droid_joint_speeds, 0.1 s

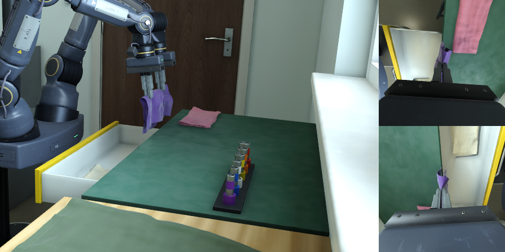R joints -28 31 8 90 -28 66 -44, 466 -19 911, 16 0 -99, -99 0 -16, 2. L joints -22 20 -2 98 -24 62 -60, 465 132 910, 16 0 -99, 99 0 16, 2. Torso joints 372. Base. Camera 912 -1481 1206, -20 95 -25, 97 22 6

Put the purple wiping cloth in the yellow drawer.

[0.00, 0.00, -0.02, 0.27, -0.06, -0.25, 0.12, 0.99, 0.02, 0.03, -0.02, 0.26, -0.06, -0.28, 0.10, 0.95, 0.000, 0.000, 0.000, 0.00]
